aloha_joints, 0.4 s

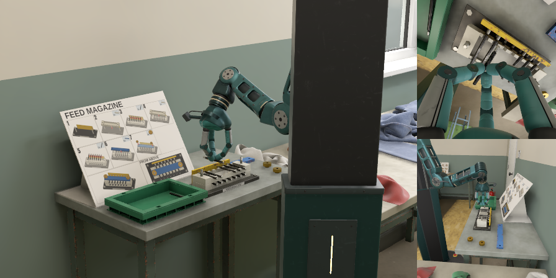R joints -41 13 100 44 -111 101, 303 292 107, 0 2 -100, 73 -68 -2, 3, tips 0 -12 151, 7 4 150, -8 5 150. Torso joints 836. Base. Camera -1674 256 707, 96 3 -27, 3 -100 0
[-0.717, 0.225, 1.750, 0.770, -1.930, 1.759, 0.02, 0.000, -0.012, 0.151, 0.007, 0.004, 0.150, -0.008, 0.005, 0.150, 0.836, 0.000, 0.000, 0.000]

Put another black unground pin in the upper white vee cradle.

[-0.609, 0.235, 1.614, 0.731, -1.906, 1.601, 0.00, 0.000, -0.010, 0.150, 0.006, 0.003, 0.148, -0.007, 0.004, 0.148, 0.836, 0.000, 0.000, 0.000]
